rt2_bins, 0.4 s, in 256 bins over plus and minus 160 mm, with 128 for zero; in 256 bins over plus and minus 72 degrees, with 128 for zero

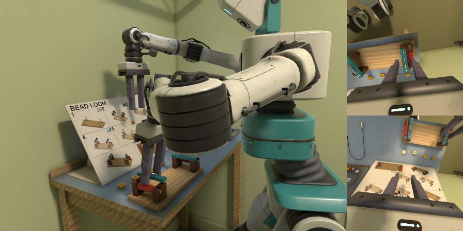R 530 -30 240, 0 0 -100, 30 96 0, 43. L 391 211 74, 20 -6 -98, 30 95 0, 43. Base. Camera 165 774 358, 26 -95 -18, -97 -26 -4

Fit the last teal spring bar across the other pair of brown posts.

0 128 128 128 128 128 128 170 129 127 138 128 129 131 170 128 128 128
